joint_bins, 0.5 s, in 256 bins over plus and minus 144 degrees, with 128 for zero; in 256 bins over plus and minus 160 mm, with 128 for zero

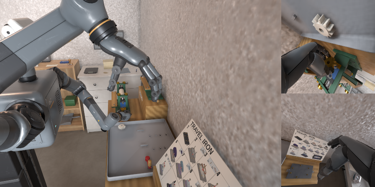R joints 38 121 11 120 110 -97 62, 413 -331 590, 0 0 -100, 91 -42 0, 96, tips 17 -13 122, 29 106 123, 6 107 125, -18 107 121. L joints 19 57 -67 106 -22 -99 8, 468 385 78, 8 100 0, -86 7 50, 36, tips 17 -21 123, 26 -77 125, 6 -71 124, -14 -43 57. Torso joints 755. Base. Camera 339 -730 775, 20 88 -44, 97 -22 1

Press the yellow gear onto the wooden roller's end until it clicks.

128 128 128 128 128 128 128 255 128 128 128 128 128 128 128 128 128 128 128 128 128 129 129 128 128 129 129 57 128 128 128 128 128 128 128 128 128 128 128 128 128 128 128 128
